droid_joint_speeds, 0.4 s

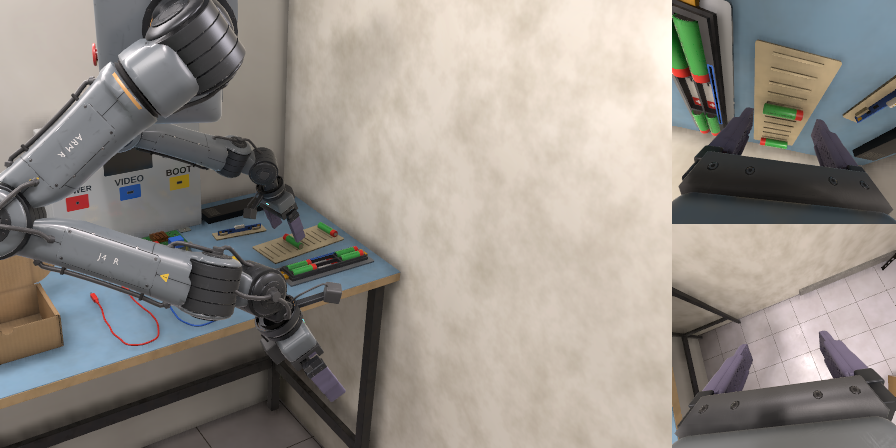R joints -55 6 24 132 -40 -37 -156, 218 -316 203, 53 11 -84, 16 -99 -3, 94. L joints -27 11 16 95 -12 -48 33, 308 440 55, 35 19 -92, -48 88 0, 82. Torso joints 657. Base. Camera -37 -1276 969, 24 86 -45, 97 -24 6

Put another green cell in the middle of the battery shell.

[0.00, 0.00, 0.00, 0.00, 0.00, 0.00, 0.00, 0.00, 0.04, 0.03, -0.05, -0.10, 0.06, 0.09, -0.05, 0.13, 0.000, 0.000, 0.000, 0.000]
